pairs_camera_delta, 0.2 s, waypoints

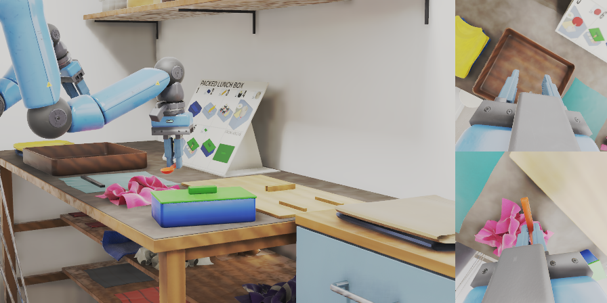R -130 28 1825, 5 98 17, 99 -2 -17, 11. L -456 -168 2310, 35 79 51, 75 8 -65, 50. Base. Camera 344, -1 -99 -13

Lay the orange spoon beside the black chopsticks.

R: position x=-71 y=-5 z=+51 rotation rx=-0.7 ry=-11.9 rz=-0.9 grip=-2 | L: position x=+0 y=+1 z=+0 rotation rx=-0.4 ry=+0.1 rz=+0.3 | base forward=+0 left=+0 turn_left=+0.0
